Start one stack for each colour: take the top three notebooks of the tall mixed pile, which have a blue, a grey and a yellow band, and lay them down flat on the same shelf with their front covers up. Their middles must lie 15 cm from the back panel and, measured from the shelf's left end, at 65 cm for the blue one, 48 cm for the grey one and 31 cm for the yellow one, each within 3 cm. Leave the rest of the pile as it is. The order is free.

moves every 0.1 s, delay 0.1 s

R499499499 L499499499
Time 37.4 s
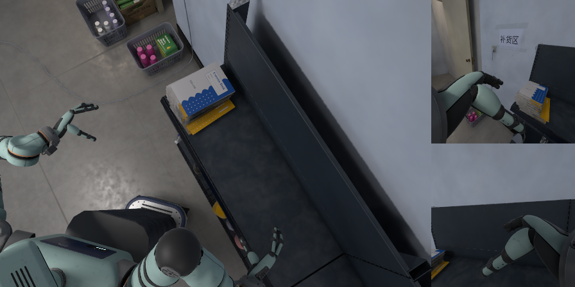C578 R528716231489553584590469531081t513490603i518589604m503590605e479656229 L403725314578562505498510401080t513510603i518411604m503411605e306741293

hold
R499500498498500500500
R499503497495499499500
R499507497491498499500
R499510496487498499500
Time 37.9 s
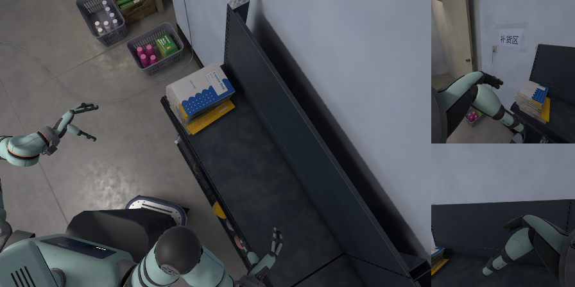C578 R528718231489557582589470533081t513490603i518589604m503590605e479657230 L403725315578562505498510401080t513510603i518411604m503411605e306741293

R499513494484497499500
R498515492481496498500
R498518489477495498500
R498519485473495499500
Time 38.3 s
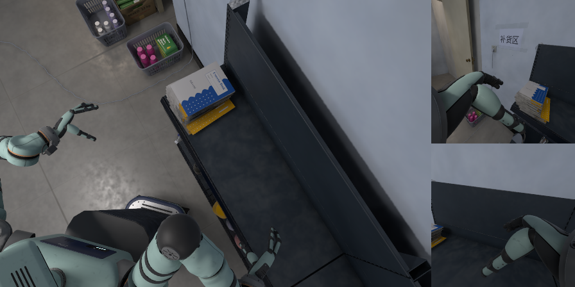C578 R528724228487575565587477544081t513490603i518589604m503590605e479661237 L403725315578562505498510401080t513510603i518411604m503411605e306741293

R498520481470494499500e497523527
R499519477466493499500e496527528
R499517471463493499500e496533531
R499514467459492500500e496540532
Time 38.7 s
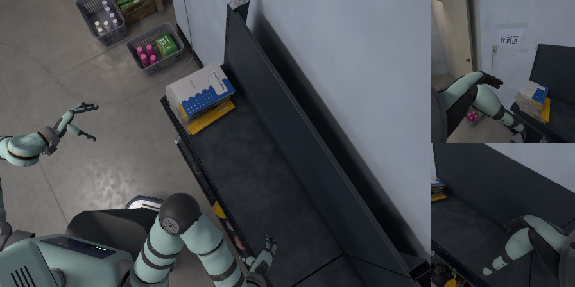C578 R527734219484596524582500557081t513490603i518589604m503590605e478671249 L403725315578562505498510401080t513510603i518411604m503411605e306741293

R500509463456491501500e496546531
R502501461453489502500e496552529
R503492461450488504500e494558527
R505483464447488505500e492565524
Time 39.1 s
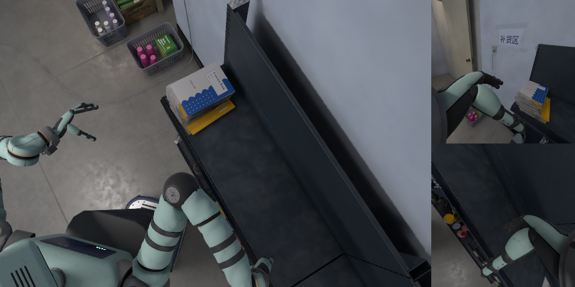C578 R527739201483589458574540555081t513490603i518589604m503590605e476690262 L403725315578562505498510400080t513510603i518411604m503411605e306741293

R508474470444487505500e491569517
R512465480443487506500e489573512
R516459496445488502500
R522457517454489489500 L500498498
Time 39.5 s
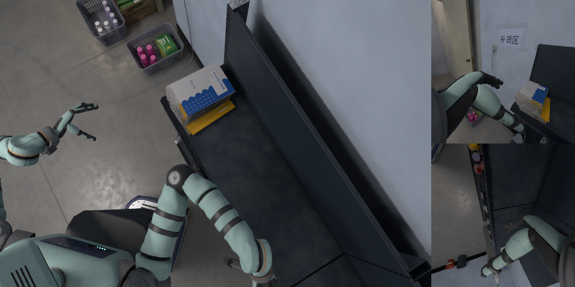C578 R531726187492527404561578517081t513490603i518589604m503590605e473719269 L403725315578562505498510401080t513510603i518411604m503411605e306741293

R525460540479489465500e494569488
R526466558513485444500e501551486
R524467574541476438500e507530488
R517462594556465443500e510518490
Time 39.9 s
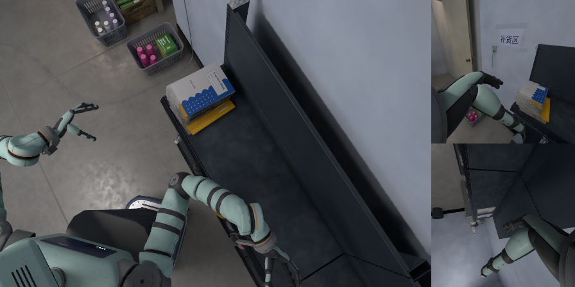C578 R544706207514502401594531514081t513490603i518589604m503590605e472749265 L403725315578562505498510401080t513510603i518411604m503411605e306741293

R502456617560454453500e511515490
R477457637557444467500e511515490
R445468648546436483500e511514489
R414487644529436495500e510513490
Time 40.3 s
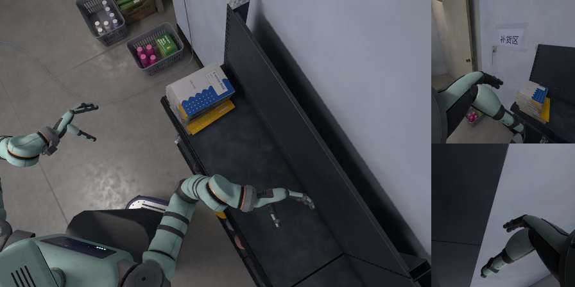C578 R546692254576539448565448556081t513490603i518589604m503590605e475753262 L403725314578562505498510401080t513510603i518411604m503411605e306741293

R396507628509445500500e508509492
R397520604491461493500e506504495
R409522583480478476500e503498499
R420520569476492458500e501495503
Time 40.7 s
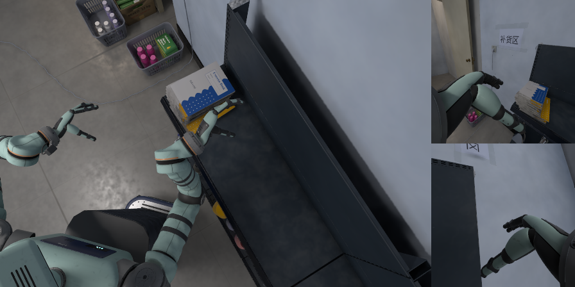C578 R501694318592532524502438578081t513490603i518589604m503590605e477757259 L403724315578562505498510401080t513510603i518411604m503411605e306740293

R426517559476501444500e499491506
R427520553478504435500e499489506
R427529547480504431500e499490505
R428540541483504425500e501491504
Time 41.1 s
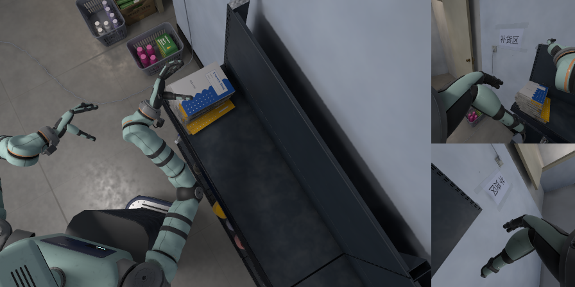C578 R472700342593468520473478594081t513490603i518589604m503590605e476754261 L403725315578562505498510400080t513510603i518411604m503411605e306741293

R428545534486504414500e505489503
R430540525492504407500e509487502
R439528513499502412500e512486501
R450518504503501421500e514487499 L501499498
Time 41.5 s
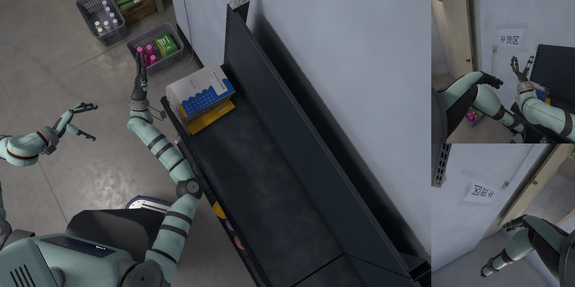C578 R433718359487405529495530595081t513490603i518589604m503590605e478749263 L403725315578562505498510400080t513510603i518411604m503411605e306741293

R462515499506502428500e515487498
R473518497507503434500e514488498
R483523498506504438500e512489499
R493527500504505443500e509489499
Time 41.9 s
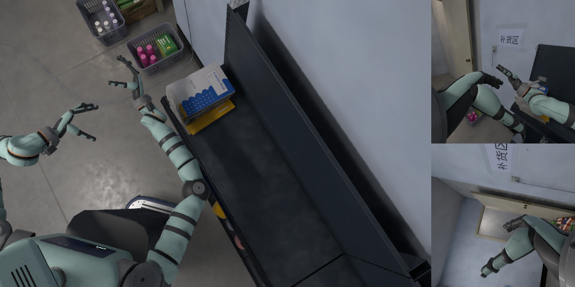C578 R415730360412462527524512596081t513490603i518589604m503590605e483746261 L403725314578562505498510401080t513510603i518411604m503411605e306741293

R501532501502506448500e507490500
R508534500500507452500e505491501
R514535500498508457500e503494501
R518531499497509461500e501495501
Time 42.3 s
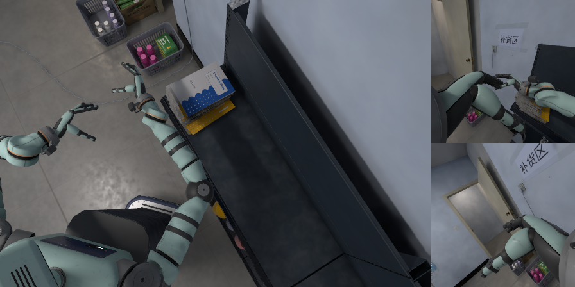C578 R416747361413533536534487593081t513490603i518589604m503590605e486744261 L403725315578562505498510400080t513510603i518411604m503411605e306741293

R521527498496510464500e499498501
R524520497497511467500e498499501
R526514497498511469500e498499501
R527508496499512472500e497500501
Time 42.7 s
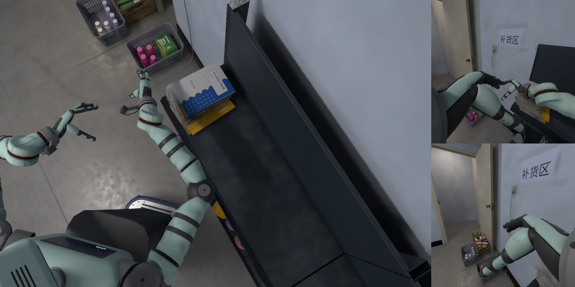C578 R427760361448573545538473588081t513490603i518589604m503590605e486743261 L403725315578562505498510401080t513510603i518411604m503411605e306741293

R528503496501512474500e497502501
R527498495502512477500
R525495494502512479500
R522491494502511481500
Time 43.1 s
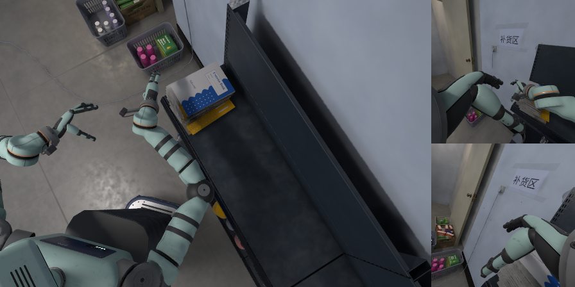C578 R441762360487585552540457581081t513490603i518589604m503590605e485744261 L403725315578562505498510400080t513510603i518411604m503411605e306741293

R520489494503510484500
R518489493503510486500
R516489493503509487500
R513489494503507489500
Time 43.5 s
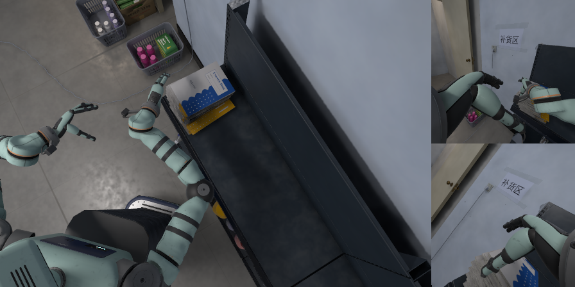C578 R450758358513583555540445573081t513490603i518589604m503590605e485743261 L403725315578562505498510401080t513510603i518411604m503411605e306741293

R510490494502506492500
R507492495502505494500
R505494496502503495500
R503496497501502497500
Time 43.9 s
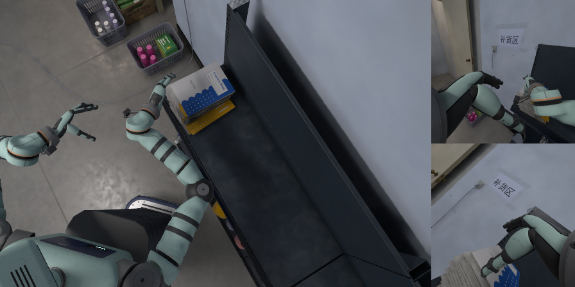C578 R455754356529578556539437567081t513490603i518589604m503590605e485743261 L403725315578562505498510401080t513510603i518411604m503411605e306741293

R502497498
hold
hold
hold
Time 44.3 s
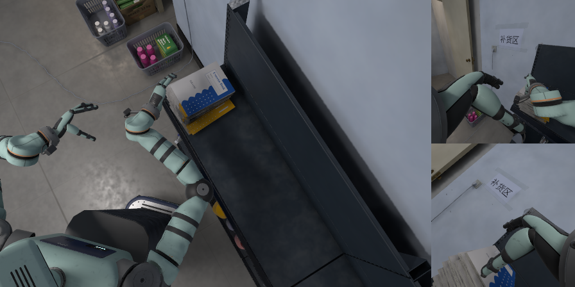C578 R456753355532577556538436566081t513490603i518589604m503590605e485743261 L403725315578562505498510401080t513510603i518411604m503411605e306741293

hold
hold
R500498497
hold
R501498498
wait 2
R505500503t500504501i500497501m500496500
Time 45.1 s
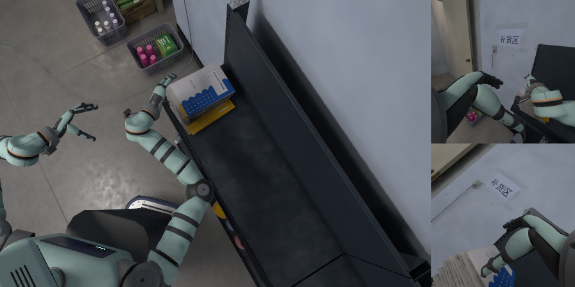C578 R456753355532577556538436566081t513490603i518589604m503590605e485743261 L403725315578562505498510401080t513510603i518411604m503411605e306741293

R509502507t500509501i500491501m500490500
R511503509500499500500t500511501i500489501m500488500
R512503509t500513500i500488500m500488500
R512502509t500511500i500489500m500488500
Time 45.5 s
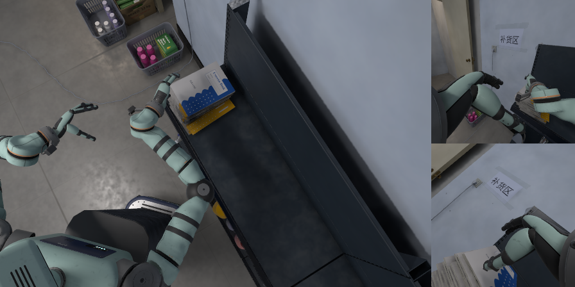C578 R460755359532577556538436567064t513501605i518578606m503578605e486742261 L403725315578562505498510400080t513510603i518411604m503411605e306741293

R511502509t500512500i500489500m500488500
R511502508t500513500i500488500m500488500
R511503508500499500500t500513500i500489500m500488500
R511503509t500503500i500498500m500499500
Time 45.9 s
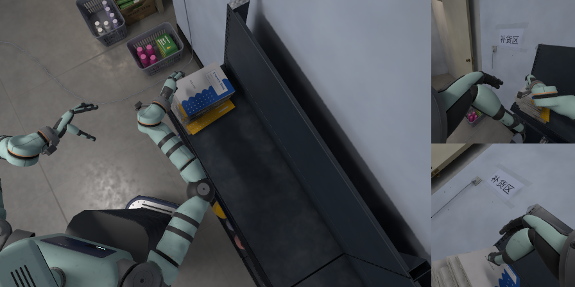C578 R465756363531577556538436567040t513513605i518566606m504566605e486741262 L403725315578562505498510401080t513510603i518411604m503411605e306741293

R511503509t501513498i500492499m500496499
R511503508t500501500i500496500m500497500
R511502508500499500500t500505499i500495499m500497499
R510503509t501515496i500489497m500493498
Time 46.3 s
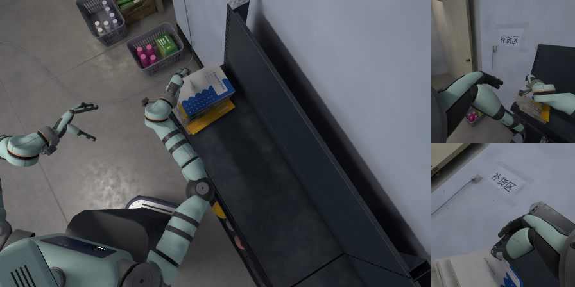C578 R470759368531577556537436567025t513521604i518558605m504560605e485740262 L403725315578562505498510401080t513510603i518411604m503411605e306741293

R510504508t499500500i500499500m500499500
R510505508t500507498i500495499m500497500
R509507508501499500500t499491502i500506501m500502501
R507508507i500504501m500501501
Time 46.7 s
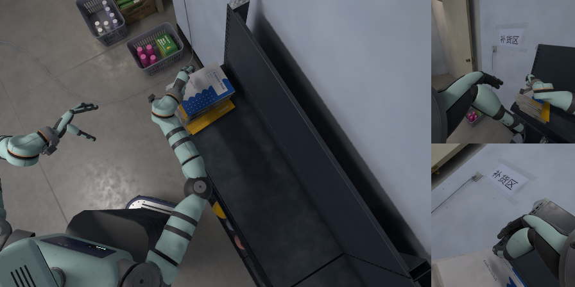C578 R474762373530577557536436568016t513527603i518554604m504557604e483740263 L403725315578562505498510401080t513510603i518411604m503411605e306741293

R507508505500500500500
R506507504
R503506503
R502504501
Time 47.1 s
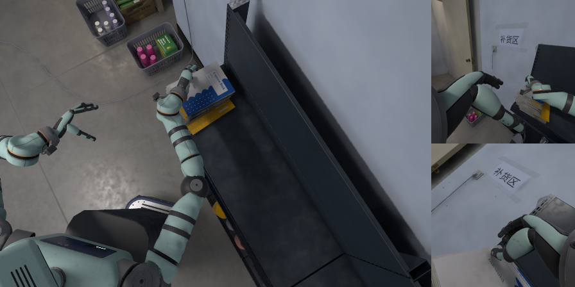C578 R477766375530577556536436568025t512520604i518558605m503559605e481740264 L403725315578562505498510401080t513510603i518411604m503411605e306741293

R502502500
R501501499
hold
hold
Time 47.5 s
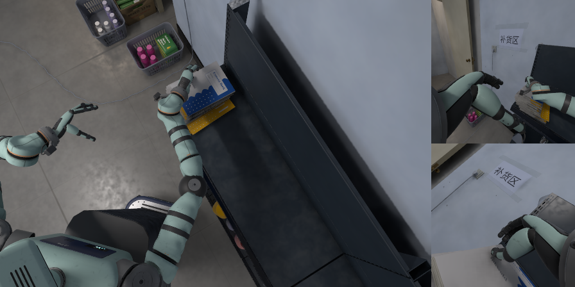C578 R477767376530577557536436568024t513522604i518558605m504559605e480741265 L403725314578562505498510401080t513510603i518411604m503411605e306741293

R499496505
R496494511
R492496515t500498501
R490499516t500499500
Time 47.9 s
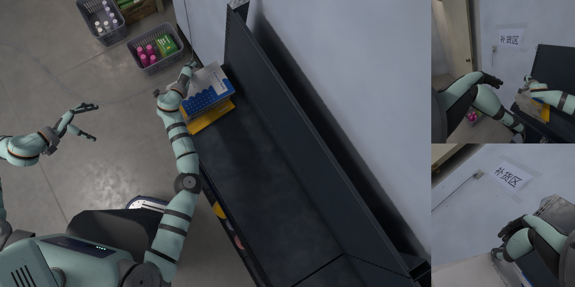C578 R476766380530577556536436568025t512520604i518558605m504559605e476739266 L403725315578562505498510400080t513510603i518411604m503411605e306741293

R493500509
R497500500t500501500
R502500494
R506499490
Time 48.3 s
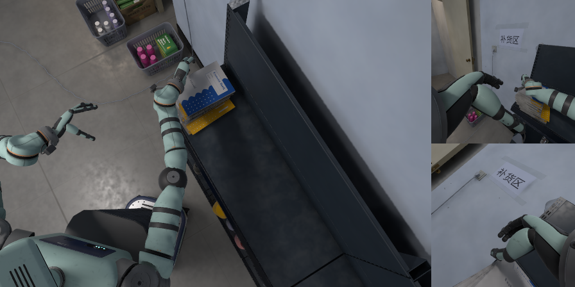C578 R473767384530577556536436568026t512520604i518558605m504559605e464737270 L402725315579562505498510400080t513510603i518411604m503411605e306741293

R509499486
R510499483e530502490
R510498481e530502490
R510498481t500499500
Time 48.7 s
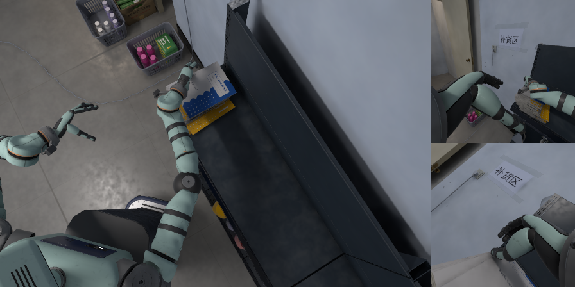C578 R477767378530577557536436567025t513521605i518558605m504559605e475739267 L403725315578562505498510401080t513510603i518411604m503411605e306741293

R510498481
R509498482
R505495484t500498500
R501491485501500500500
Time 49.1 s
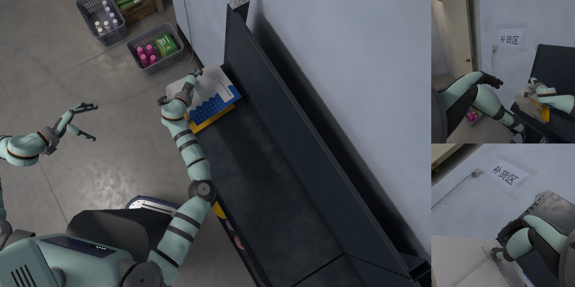C578 R481766370530577557536436567025t513521605i518558605m504559605e489741260 L403725315578562505498510401080t513510603i518411604m503411605e306741293

R497490478503501498500t500499500
R495490468505501497500
R494495459507501496500t500501500e522513479
R493499454509502495500e519517477
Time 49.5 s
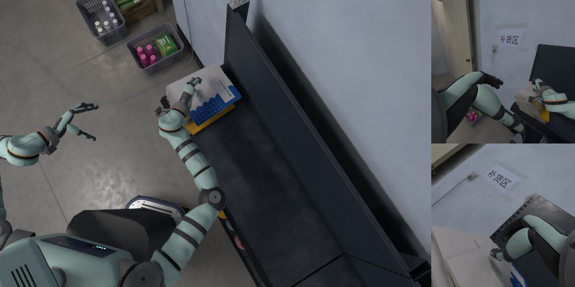C578 R479763357534571562534430562026t513520605i518558605m504559605e498745252 L403725315578562505498510400080t513510603i518411604m503411605e306741293

R492501453509503495500e515521477
R493502453509503495500e512523477
R492502454510502494500e510523476
R493502456511503494500e507522477
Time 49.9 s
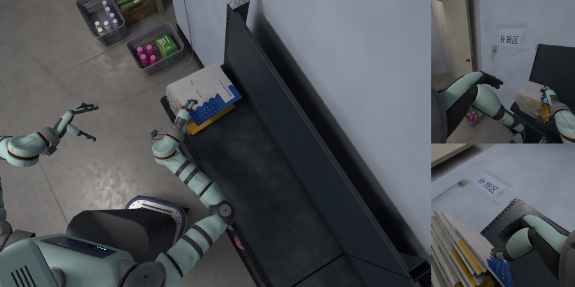C578 R476763339541560569531420552025t513520605i518558605m504559605e503752244 L403725314578562505498510401080t513510603i518411604m503411605e306741293

R498506462511504493500
R503511471512504492500
R508514483512504492500
R511515493510504493500
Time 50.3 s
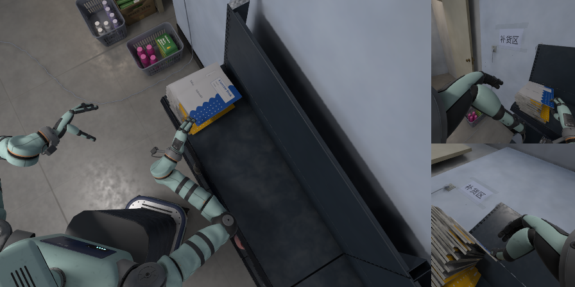C578 R476767325550543575524410536025t513520605i518558605m504559605e505761234 L403725314578562505498510401080t513510603i518411604m503411605e306741293

R509512497508504495500
R506508498506503496500
R502504498
hold
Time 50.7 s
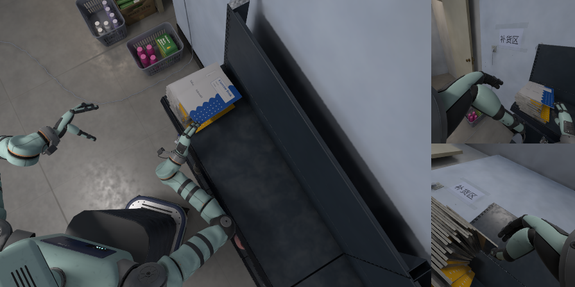C578 R480771324556531577518405525025t513520605i518558605m504559605e503766232 L403725315578562505498510400080t513510603i518411604m503411605e306741293

hold
R500498499
hold
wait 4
R499499509500503500500t500505500i500495500m500495500e492500511
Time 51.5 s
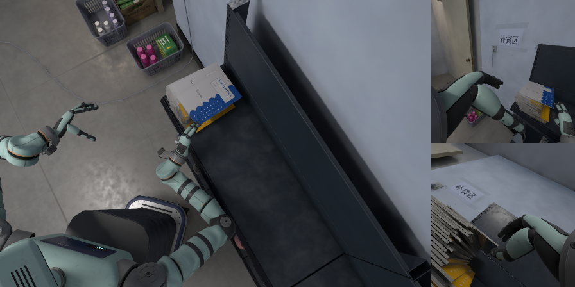C578 R480771324556531577518405525025t513520605i518558605m504559605e503766232 L403725315578562505498510400080t513510603i518411604m503411605e306741293

R499500519500506500500e484502519
R502500519t500505500i500495500m500495500e488499515
R507499514t500505500i500495500m500494500
R508498509t500505500i500495500m500495500
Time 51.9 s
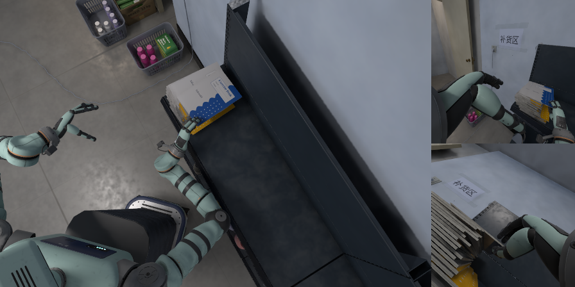C578 R481772330560531574519405524017t513525605i518554605m504554605e499766237 L403725315578562505498510401080t513510603i518411604m503411605e306741293

R506498504t500505500i500495500m500494500
R503498501t500505500i500494500m500494500
Rt500505500i500494500m500494500
Rt500505500i500494500m500494500
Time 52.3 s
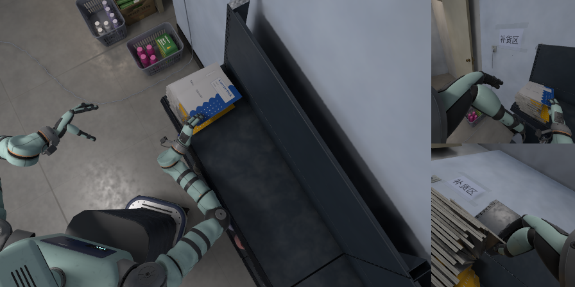C578 R483772333560531574520405524004t513530605i518547606m504547606e499765239 L403725314578562505498510401080t513510603i518411604m503411605e306741293

Rt500506498i500496498m500498498
R499498499500501500500t502518492i499489494m500494496
Rt503529485i498482490m501491494
R500499498t504530483i498480489m501489494
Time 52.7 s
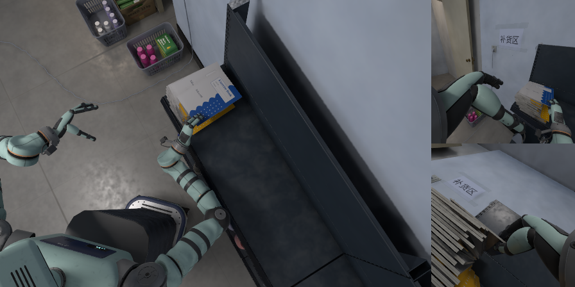C578 R483772333561531573519405524001t513532605i518545606m503545605e499765239 L403725315578562505498510401080t513510603i518411604m503411605e306741293

hold
Rt503528484
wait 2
R499499499
hold
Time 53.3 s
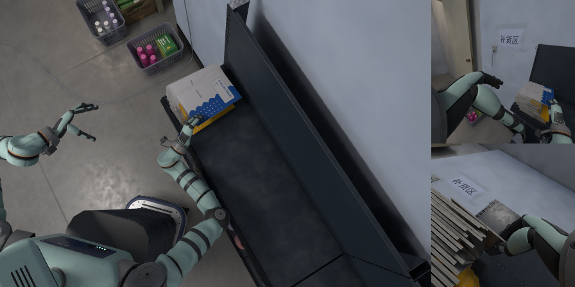C578 R483772333561530573519405523000t514533604i518545605m505545605e499765239 L403725315578562505498510401080t513510603i518411604m503411605e306741293

hold
R500492497501500500500
R500484496502500499500
R501476494503500497500
R503468492504500496500e511487499
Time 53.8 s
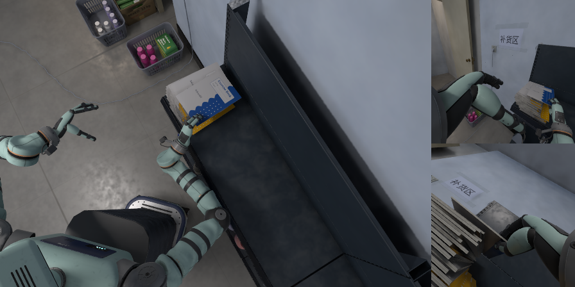C578 R483769332561529574518404522000t513534604i518545605m505545605e499765238 L403725315578562505498510400080t513510603i518411604m503411605e306741293

R507463485505501496500e516485495
R513462478506502496500e519486488
R520468471505502496500e522488480
R524476466504503497500t504526486m499488493e523489474
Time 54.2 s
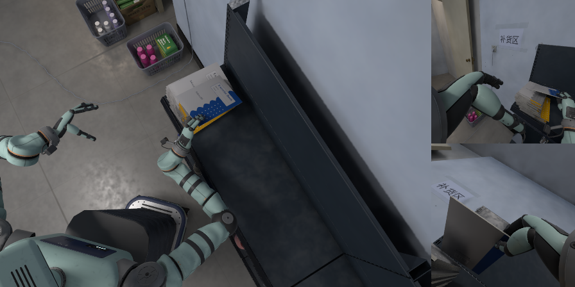C578 R486754326563520575513402515000t513535603i518545605m505545606e506759235 L403725315578562505498510400080t513510603i518411604m503411605e306741293

R526487462502503498500e522492469
R526495461501503499500e521493465
R525500462500503501500e517493466
R522502466500503501500
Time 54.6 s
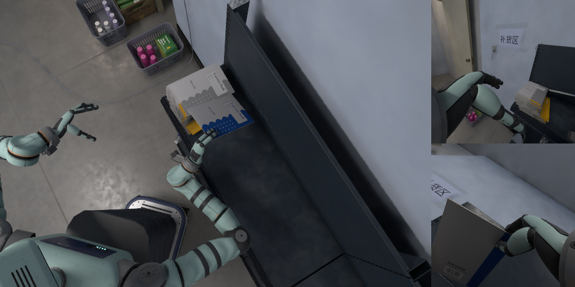C578 R499748308567516573511401512000t512536603i518545605m501546606e518754217 L403725314578562505498510401080t513510603i518411604m503411605e306741293

R518502473500502500500
R513502480500502500500t505524487m503487492
R506500488
R501499496500501500500
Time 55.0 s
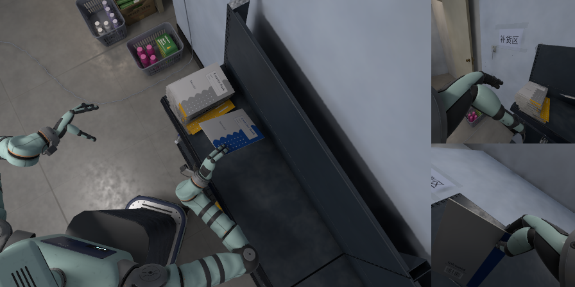C578 R506749298568517571512402513000t512536603i518545605m502546606e522751208 L403725314578562505498510401080t513510603i518411604m503411605e306741293

hold
hold
R506499488
R513499476
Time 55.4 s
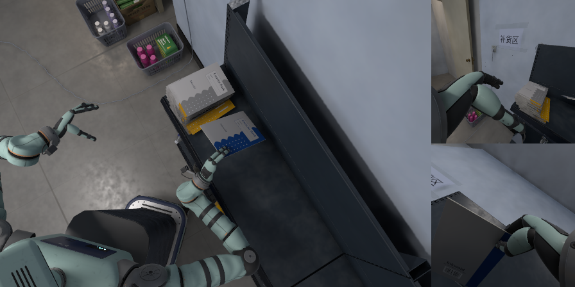C578 R506749297569517570512402513000t512536603i518545605m503546606e522751206 L403725315578562505498510400080t513510603i518411604m503411605e306741293

R518499466e510480468
R522499459500500501500e510471463
R526499455e508464459
R527500454
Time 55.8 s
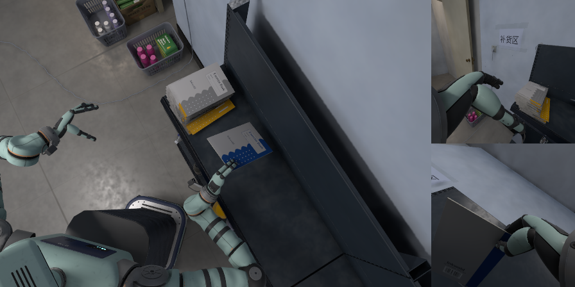C578 R515750281568519571513402513000t513536603i518545605m503546606e526738189 L403725314578562505498510401080t513510603i518411604m503411605e306741293

R527500454500501500500
R526499455t505524488i498479488m501486491e496459467 Le499500500
R520499464e495468477
R514499473500501500500e495477486
